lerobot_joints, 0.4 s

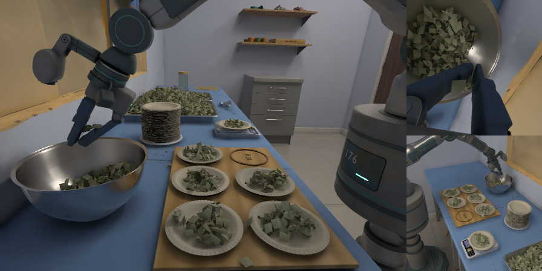R joints -5 58 67 -2 23 92, 854 70 165, 52 3 -85, 85 7 52, 4. Torso joints 220. Base. Camera 617 531 342, -6 -94 -33, -100 5 3
{"j1.pos": -5.0, "j2.pos": 58.3, "j3.pos": 67.2, "j4.pos": -1.6, "j5.pos": 23.0, "j6.pos": 91.9, "grip.pos": 4, "t1.pos": 220.3, "forward.pos": 0.0, "left.pos": 0.0, "turn_left.pos": 0.0}

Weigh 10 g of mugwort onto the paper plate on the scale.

{"j1.pos": -1.9, "j2.pos": 55.5, "j3.pos": 70.8, "j4.pos": -1.9, "j5.pos": 22.3, "j6.pos": 92.4, "grip.pos": 8, "t1.pos": 220.3, "forward.pos": 0.0, "left.pos": 0.0, "turn_left.pos": 0.0}
